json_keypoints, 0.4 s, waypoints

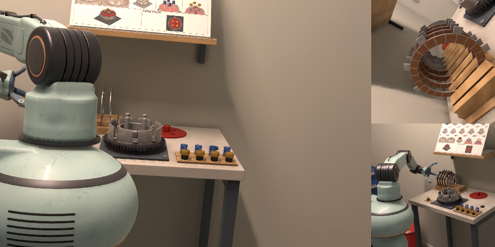R 562 142 118, 9 -99 -9, 0 9 -100, 142, tips 0 -94 139, 81 47 140, -82 47 139. Base. Camera -1040 -140 431, 97 -11 -24, -9 -99 9
{"arm": {"points": [550.6, 260.8, 129.0, 561.8, 134.6, 199.1, 561.3, 148.9, 37.7], "thumb": [0.0, -94.0, 139.0], "index": [80.9, 46.8, 139.6], "middle": [-81.7, 46.8, 139.2]}, "base": [0.0, 0.0, 0.000]}

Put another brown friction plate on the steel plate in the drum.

{"arm": {"points": [562.6, 205.3, 86.9, 565.6, 81.5, 161.7, 564.7, 89.4, 0.3], "thumb": [0.0, -93.9, 139.1], "index": [81.5, 46.7, 139.0], "middle": [-80.8, 46.8, 139.1]}, "base": [-0.2, -0.1, 0.000]}
